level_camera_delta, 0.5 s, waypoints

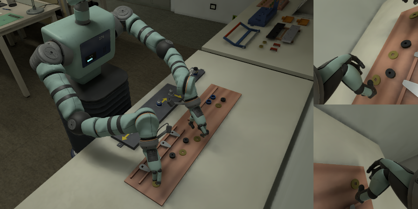R -34 747 495, 0 100 0, 15 0 -99, 25, tips 13 13 91, 13 65 92, 6 36 62. L 132 749 696, 0 100 0, -56 0 83, 25, tips 14 -13 91, 14 -66 92, 5 -36 62. Base. Camera 795, -3 65 76, 100 5 0

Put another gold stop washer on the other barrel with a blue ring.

R500549499t500501500i500499500m500500500 L500547501500500500499t500499500i500501500m500500500 B500500500
